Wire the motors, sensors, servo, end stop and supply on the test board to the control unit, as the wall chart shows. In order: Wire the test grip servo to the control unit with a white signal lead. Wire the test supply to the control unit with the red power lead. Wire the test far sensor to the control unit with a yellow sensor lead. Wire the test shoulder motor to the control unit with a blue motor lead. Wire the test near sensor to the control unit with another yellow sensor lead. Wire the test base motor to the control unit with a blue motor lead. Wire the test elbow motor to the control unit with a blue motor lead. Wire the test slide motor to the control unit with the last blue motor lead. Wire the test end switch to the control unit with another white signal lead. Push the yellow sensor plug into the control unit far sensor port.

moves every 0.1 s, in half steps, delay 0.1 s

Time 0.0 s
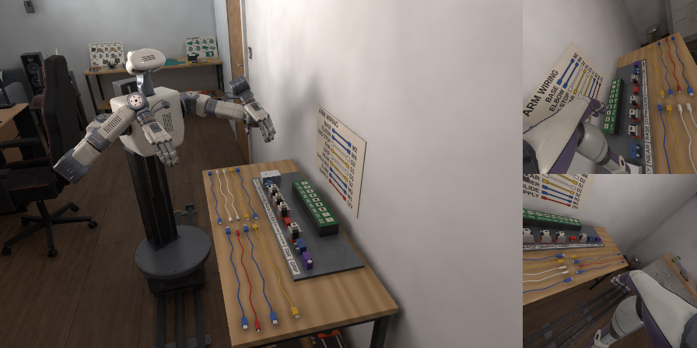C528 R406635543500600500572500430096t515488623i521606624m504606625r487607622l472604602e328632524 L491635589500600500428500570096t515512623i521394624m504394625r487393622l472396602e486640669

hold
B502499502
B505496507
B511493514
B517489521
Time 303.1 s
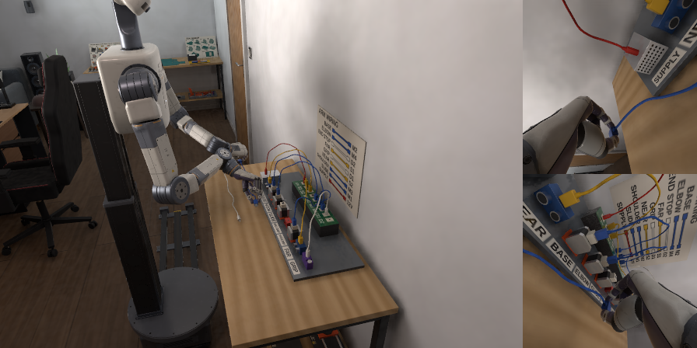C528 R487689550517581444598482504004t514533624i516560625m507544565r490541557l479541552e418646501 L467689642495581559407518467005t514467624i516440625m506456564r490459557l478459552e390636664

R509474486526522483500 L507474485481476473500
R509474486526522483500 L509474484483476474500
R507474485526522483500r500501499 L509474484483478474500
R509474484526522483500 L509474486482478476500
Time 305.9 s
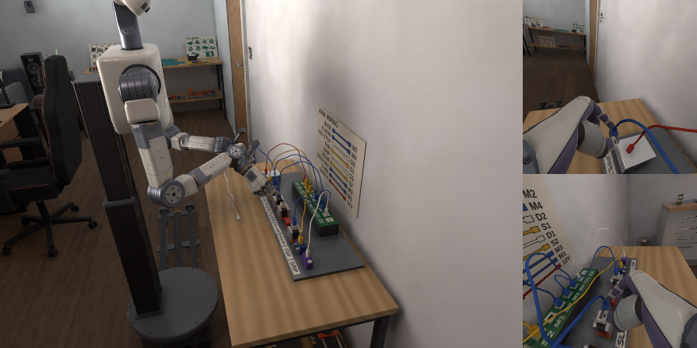C528 R510677542569571516522500402005t514533624i516560625m507545563r490542556l478542551e415646499 L485675617569571516522501402005t514467624i516440625m506455563r490458556l478458551e387648626

Rt502512497i501489497 L503500499
Ri501489496
hold
hold
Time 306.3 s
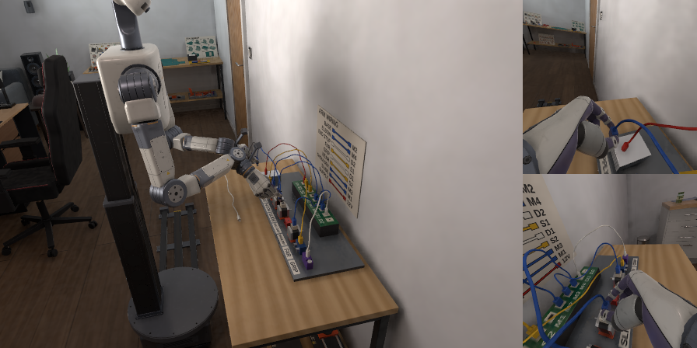C528 R511678543569571516522500402004t514533624i515560626m507545563r490542556l478542551e416646499 L487676617569571516522500402005t514467624i516440625m506455563r490458556l478458551e389648625

hold
hold
R507504504500504500500
R515508507502508501500
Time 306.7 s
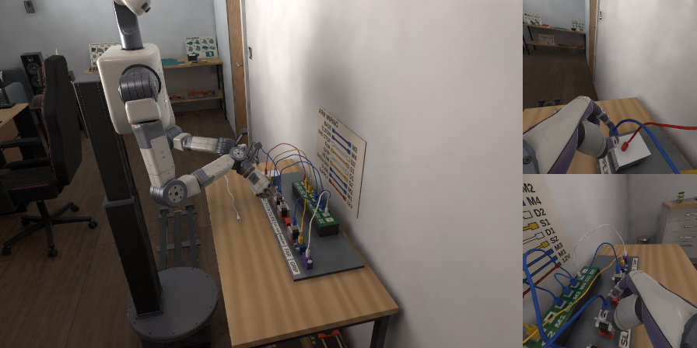C528 R511679543569571516522500402004t514533625i516560626m507545563r490542556l478542551e416646499 L487676617569571516522500402005t514467624i516440625m506455563r490458556l478458551e389648625

R517512507502508501500
R511512504
R506510502500502500500
R502508501
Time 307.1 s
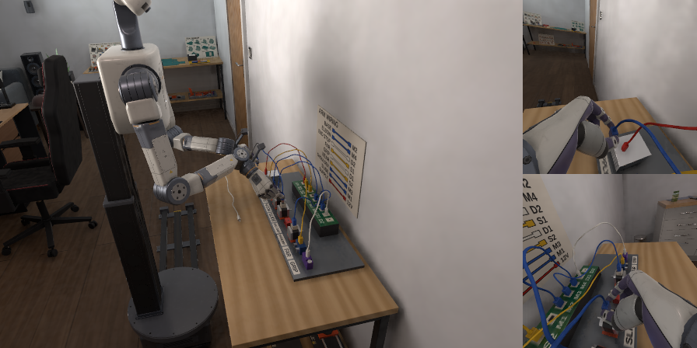C528 R513681544569571513518501402004t514533625i516560626m507545563r490542556l478542551e418646503 L488676617569571516522500402005t514467624i516440625m506455563r490458556l478458551e389648625

R500508500
R500508500
R500508500
R500508500
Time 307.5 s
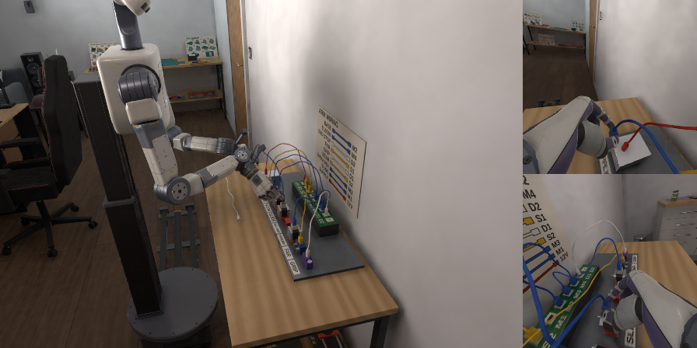C528 R514682544569571513518501402004t514533625i516560626m507545563r490542556l478542551e419646504 L487676617569571516522500402005t514467624i516440625m506455563r490458556l478458551e389648625

R498506499
Rt501513496i502488496
R500504500t501515495i502485495
Rt502518494i503483494
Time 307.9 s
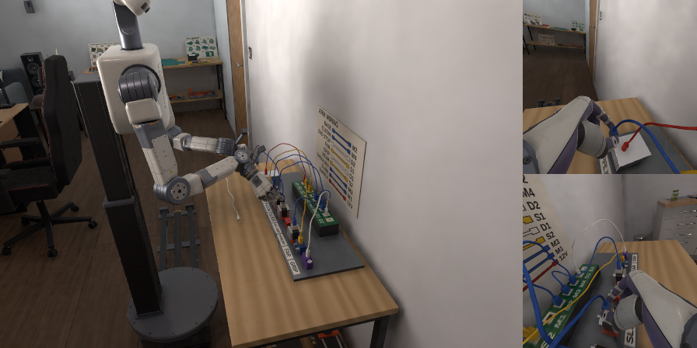C528 R514683544569571513518501402004t514533625i516560625m507545563r490542556l478542551e418647504 L487676617569571516522500402005t514467624i516440625m506455563r490458556l478458551e389648625

Rt502520493i503481493
Rt502522491i504478491
R500506500t503529487i505472486
R500510500t504530487i506471486
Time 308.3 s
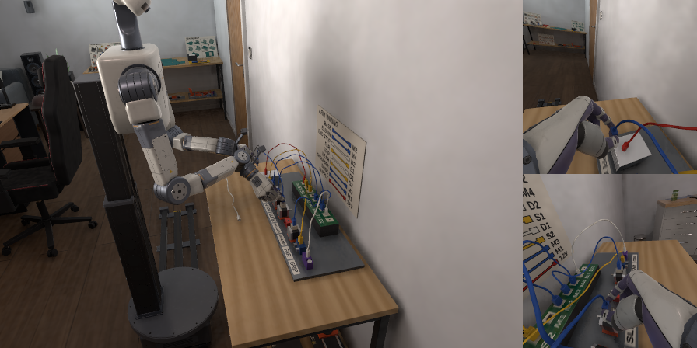C528 R514683544569571513518501402004t514534624i516560625m507545563r490542556l478542551e418647504 L487676617569571516522500402005t514467624i516440625m506455563r490458556l478458551e389648625

R500514500i505470486
R498518499
R498520499 L502500501
R498520499
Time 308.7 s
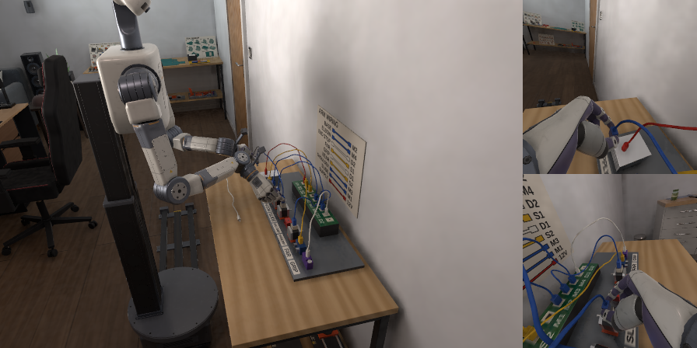C528 R514684544570571513518501402003t514534624i517559626m507545563r490542556l478542551e418647504 L487676617569571516522500402005t514467624i516440625m506455563r490458556l478458551e389648625

R500520500
R500518500
R498518499
hold
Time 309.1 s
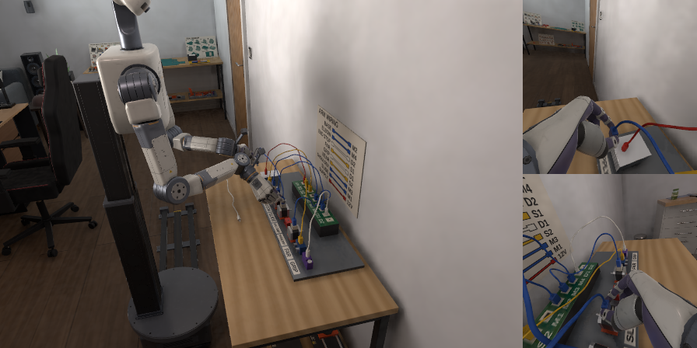C528 R514686544570570513518501402003t515534624i517559626m507545563r490542556l478542551e418647504 L487676617569571516522500402005t514467624i516440625m506455563r490458556l478458551e389648625

hold
hold
R500506500
R502496501
R502496501
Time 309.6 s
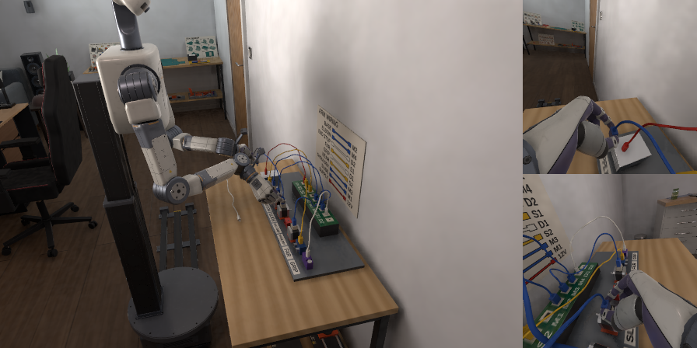C528 R513686544570570513518501402003t516534624i517559626m507545563r490542556l478542551e418647504 L487676617569571516522500402005t514467624i516440625m506455563r490458556l478458551e389648625

hold
R500498500t502526489i504473487
Rt502518493i503481492r500501499l500500499
Rt501513496i502486495
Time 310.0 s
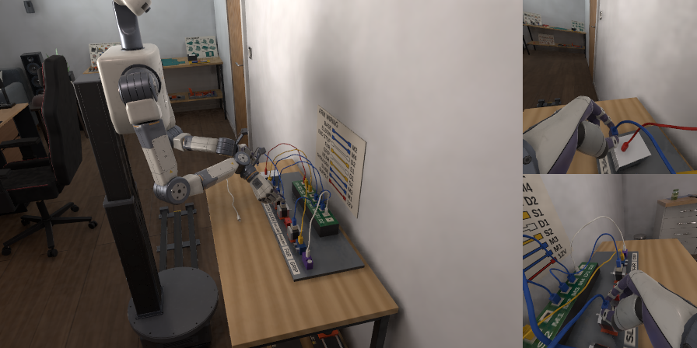C528 R514685544569571513518501402003t514534624i517559626m507545563r490542556l478542551e418647505 L488676617569571516522500402005t514467624i516440625m506455563r490458556l478458551e389648625

Rt500507498i500493498
Rt500501500i499500500r500499501l500500501
Rt500499500i499502500
Rt500497500i500503500
Rt501495499i500505499m500500502r500499502l501499502
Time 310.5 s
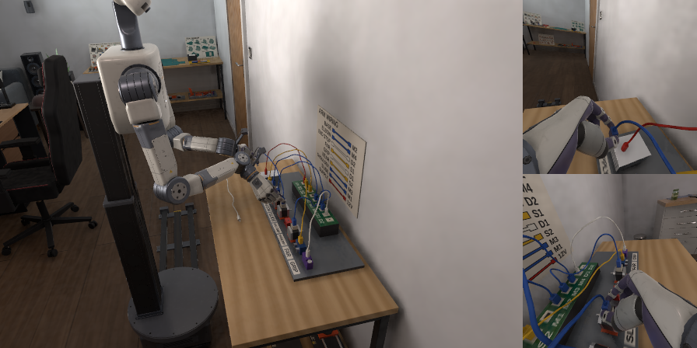C528 R514685544569571513518501402007t514532624i516562626m507545563r490542556l478542551e418647505 L488676617569571516522500402005t514467624i516440625m506455563r490458556l478458551e389648625

Rt501495500m500497504r500500504l500499503
Rt501497500i499503500m500500506r500499503l501498505
Ri499501500m500500506r500499506l500499503
R494498498m499500506l500500503
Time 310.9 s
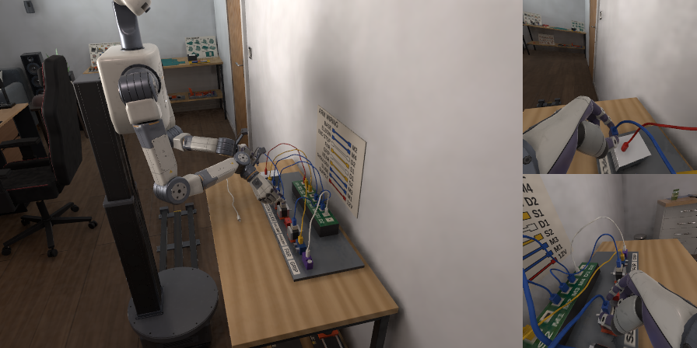C528 R514685544569571513518501402013t515527624i516567626m507544568r490541560l478540555e418647504 L488676617569571516522500402005t514467624i516440625m506455563r490458556l478458551e389648625

R484494497t500501500m499500502r500499505l500500502e493500489
R476486497i500499500m500500502r500500502e488500486
R472478496m500500502r500500501l501500501e484500485
R463466491497498503500m500500502r500500501l501500501e477500478
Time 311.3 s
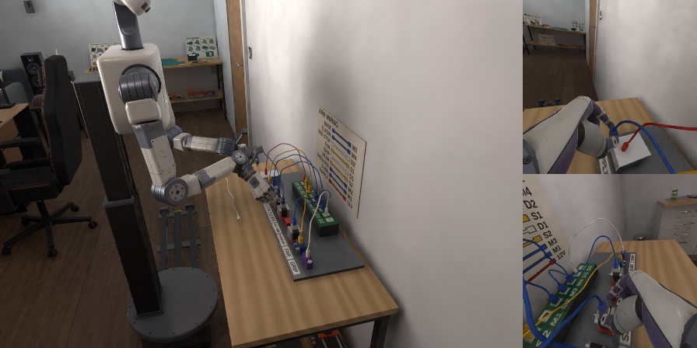C528 R511683543569571513518501402012t515528624i515567625m506543572r490540565l478540558e417647503 L488676617569571516522500402005t514467624i516440625m506455563r490458556l478458551e389648625

R450456485489492507500m500500502
R447458482484486512500l500500501 Lt503490497r500499499
R458472481479480514500l500499501
R468484482474478515500
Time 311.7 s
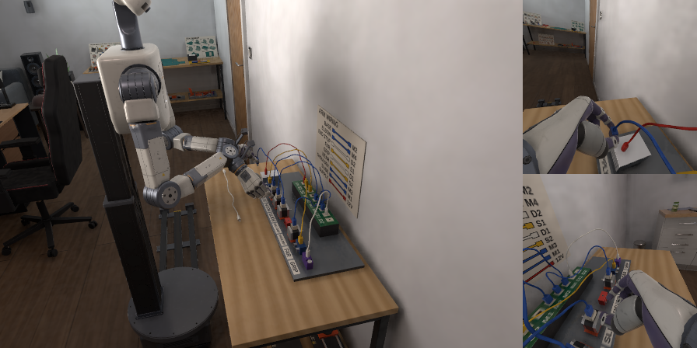C528 R501676540564576512524495403012t515528624i515566625m506543574r490540566l479540559e412646497 L488676617569571516522500402005t515467624i516440625m506455563r490458556l478458551e389648625

R476492484474476517500
R478494485474476517500
R478496483474478517500e509488463
R476494484474478517500
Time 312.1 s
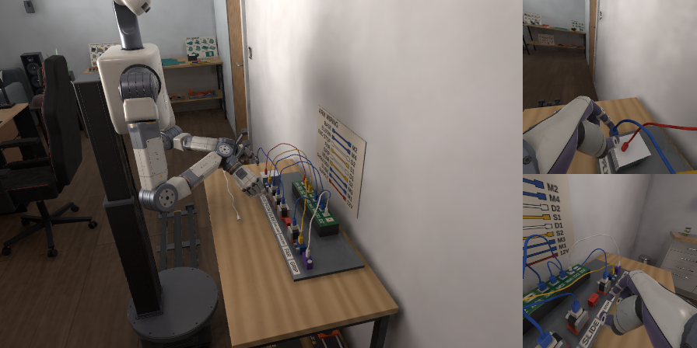C528 R495674537553584507541482411012t515528624i515566625m506543574r490540566l479539559e411645490 L488676617569571516522500402005t515467624i516440625m506455563r490457556l478458551e389648625

R478494483474478517500
R478494485474476517500
R478496485474478517500
R476496484473478519500
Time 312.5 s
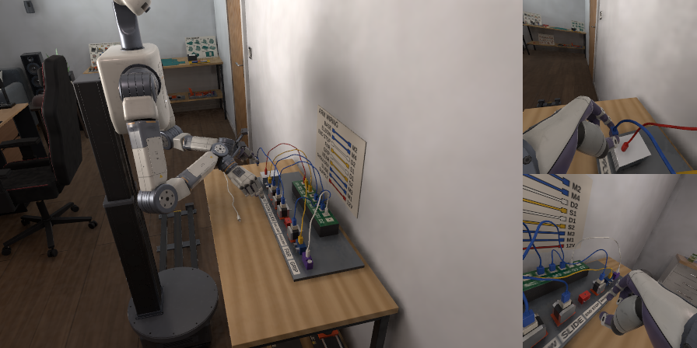C528 R491673533543590499557472423012t515528624i515566625m506543574r490540566l479539559e412642483 L488676617569571516522500402005t515467624i516440625m506455563r490457556l478458551e389647625

R476496484473478519500
R478494485474476517500
R478494485474476517500
R478496485476478518500 Lt500490497
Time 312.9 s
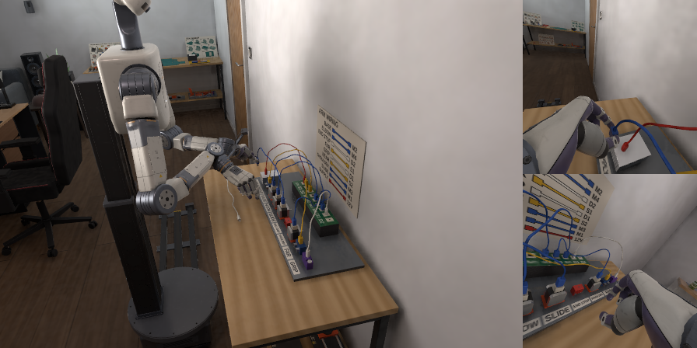C528 R485672529533594487571467438012t515528624i515566625m506543574r490540566l479539559e414640477 L488676617569571516522500402005t515467624i516440625m506455563r490457556l478458551e389647625

R479498487478480516500e514486475
R485498489482484511500
R489498495487488509500
R493498496
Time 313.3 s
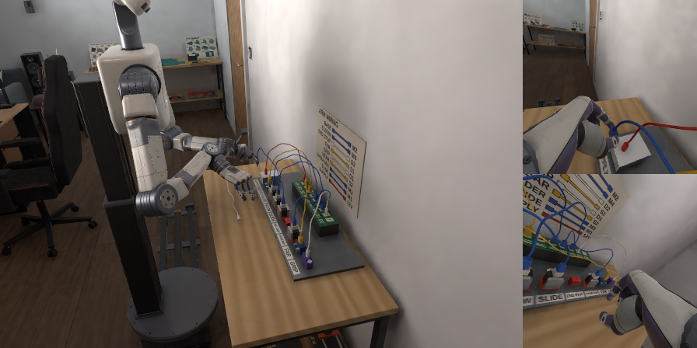C528 R481672527526594478582466453012t515528624i515566625m506543574r490540566l479539559e416637472 L488676617569571516522500402005t514467624i516440625m506455563r490457556l478458551e389648625

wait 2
R500500500500500500500
hold
B500499500
B500494500
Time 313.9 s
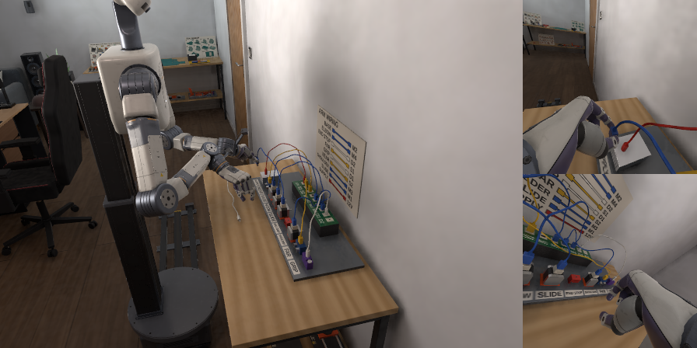C528 R481672526525594476583467455012t515528624i515566625m506543574r490540566l479539559e416637471 L488676617569571516522500402005t514467624i516440625m506455563r490457556l478458551e389648625

B500483500
B500471500
B500459500
B501450500
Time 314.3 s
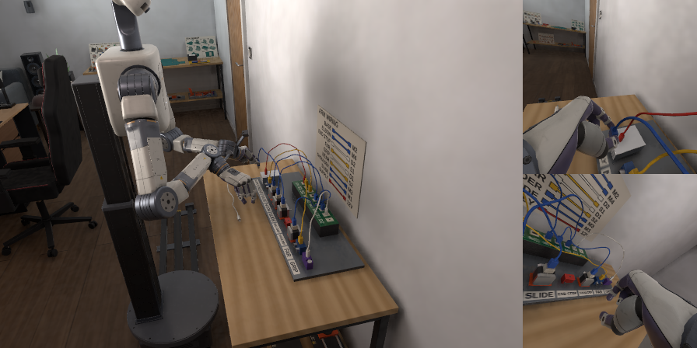C528 R482671518525594476583466455012t515528624i515566625m506543574r490540566l479539559e418637465 L489676609569571515522500402005t514467624i516440625m506455563r490457556l478458551e390648619

R502502494 B501443500
B500438500
Lt502490497 B500437500
B500437500
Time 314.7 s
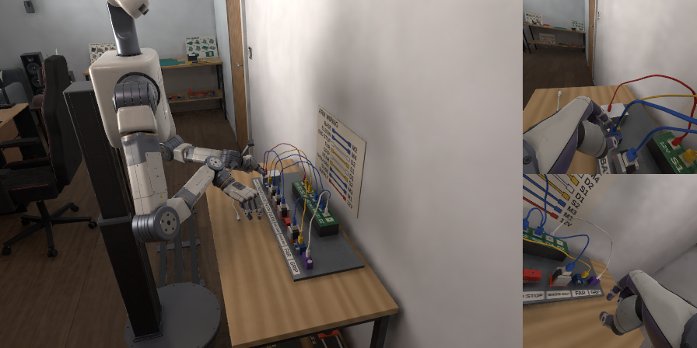C528 R489672492525594476583467455012t515528624i515566625m506543574r490540566l479539559e423637441 L495676583569571515522500402005t514467624i516440625m506455563r490457556l478458551e396648595

B500440500
B500444500
B500450500
B500459500
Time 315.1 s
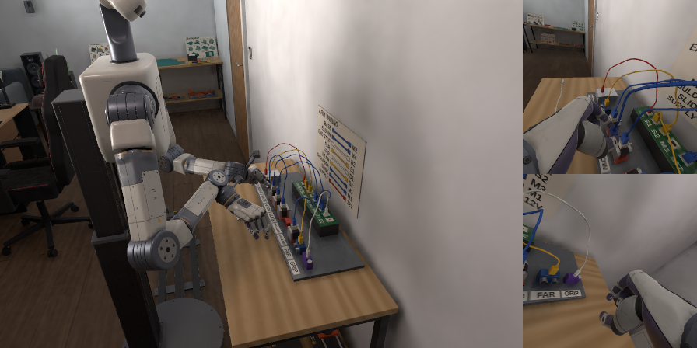C528 R494672467525594477583467455012t515528624i515566625m506543574r490540566l479539559e429637415 L501676557569571516522500402005t514467624i516440625m506455563r490457556l478458551e402648569

B500471500
B500482500
hold
hold
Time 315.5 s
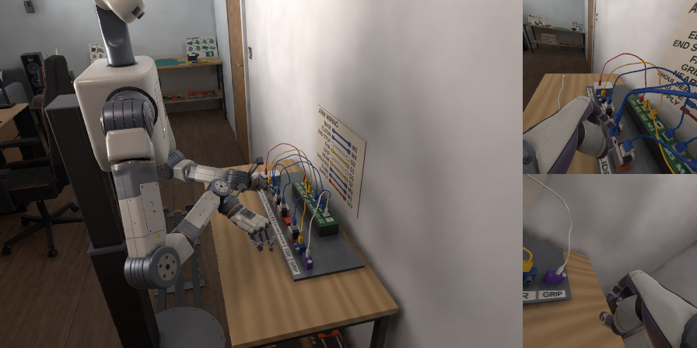C528 R497672455525594477583467455012t515528624i515566625m506543574r490540566l479539559e432637401 L504676546569571516522501402005t514467624i516440625m506455563r490457556l478458551e405648555

hold
hold
hold
B500500500
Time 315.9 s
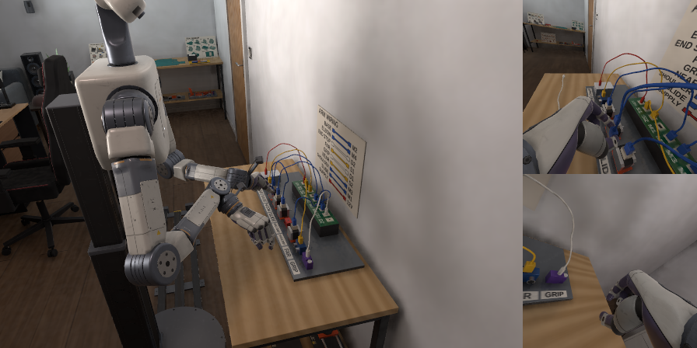C528 R496671457525594476583466455012t515528624i515566625m506543574r490540566l479539559e432637401 L503676547569571515522500402005t514467624i516440625m506455563r490457556l478458551e405648555

hold
hold
hold
hold
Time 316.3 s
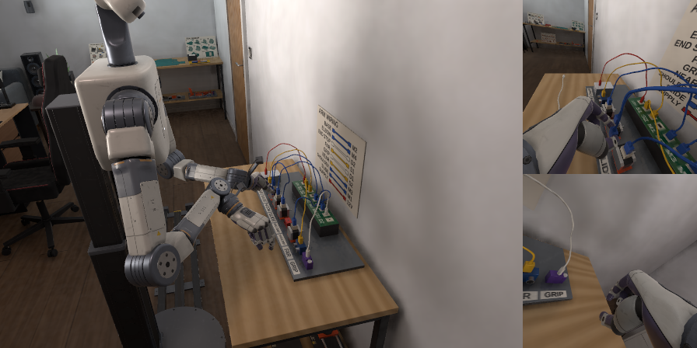C528 R497672457525594476583466455012t515528624i515566625m506543574r490540566l479539559e432637402 L503676547569571516522500402005t514467624i516440625m506455563r490457556l478458551e405648555

hold
L497486510
L492470525
L484446545
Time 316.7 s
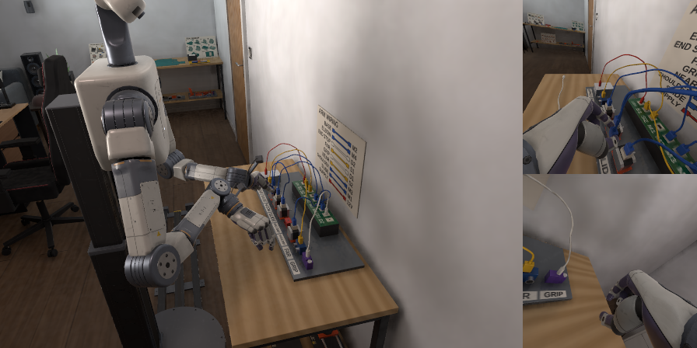C528 R497672456525594476583467455012t515528624i515566625m506543574r490540566l479539559e432637401 L503674548569571516522500402005t514467624i516440625m506455563r490457556l478458551e405648556

L477428560
L474414569e483496553
L474412569t502489497i502512496e488494553
L476412570t502487496i502514494e493492550
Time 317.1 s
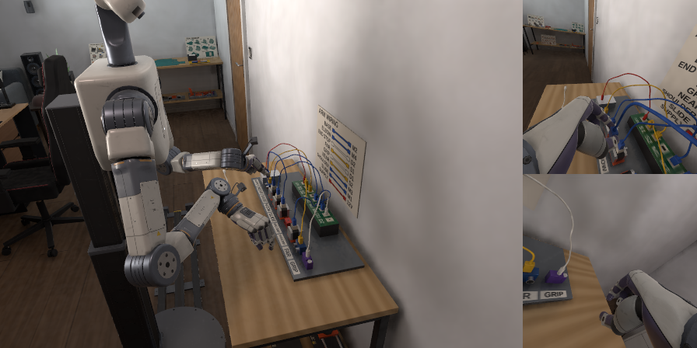C528 R496672456525594476583467455012t515528624i515566625m506543574r490540566l479539559e432637401 L498660560569571515522500402005t514467624i516440625m506455563r490457556l478458551e401647563

L479414569t502484495i502517493e489494528
L488410567t502486496i502514495e501496511
L503412559t502489497i502511496
L539426535t502490497i502510497e567492506
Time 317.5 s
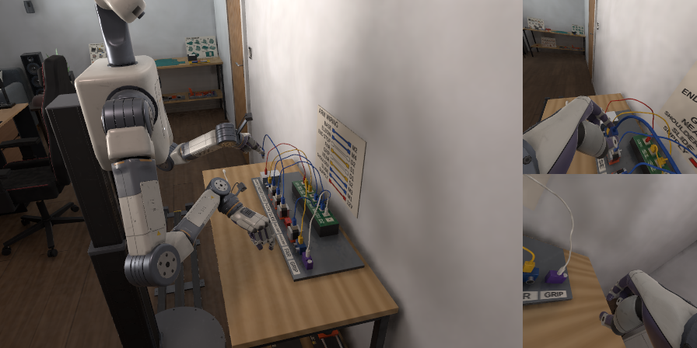C528 R496672456525594476583466455012t515528624i515566625m506543574r490540566l479539559e432637401 L495642574569571515522500402005t514468624i516441625m506455563r490457556l478458551e399646570

L577448507i501510497e601486504
L604472482e612482484
L611490467e604478469
L609498458t501489497i502512496e595476458
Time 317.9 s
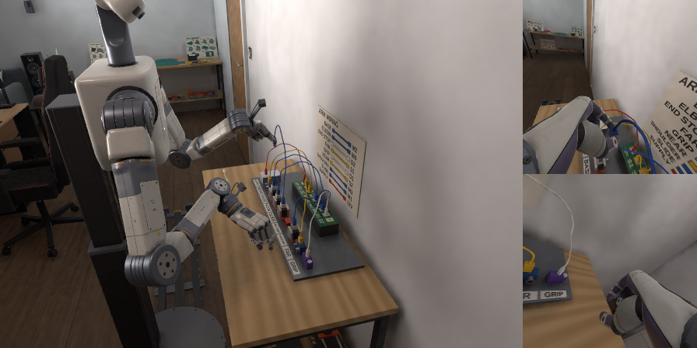C528 R497672456525594476583466455012t515528624i515566625m506543574r490540566l479539559e432637401 L510633575569571516522500402005t515468624i516440625m506455563r490457556l478458551e415644570

L605498457t502486496i503514495e589472456
L605500459t502484495i503516494e584468457
L607506460t502482494i503518493e580464458
L597524463t503479493i503521491e570464471
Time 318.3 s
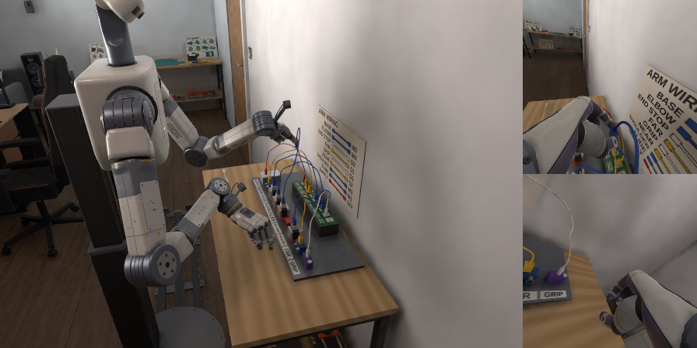C528 R496672456525594476583466455012t515528624i515566625m506543574r490540566l479539559e432637402 L531633567569571516522500402005t515467624i517441625m506455563r490457556l478458551e434638562

L584544465t503477492i503523490e557464491
L558564476e536474505
L534576485t504478492e515488500
L514584494t506478492e495504496
